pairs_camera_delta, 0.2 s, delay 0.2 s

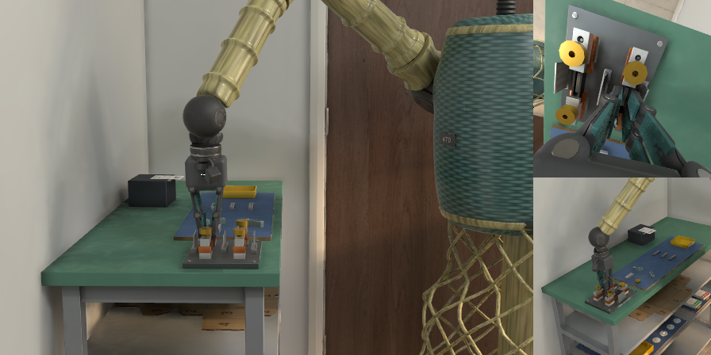R -121 102 1493, 1 98 22, -100 1 3, 12. Camera 394, 0 -99 -16

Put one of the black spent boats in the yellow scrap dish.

position x=+0 y=-5 z=+1 rotation rx=+6.1 ry=-0.4 rz=-0.1 grip=-4
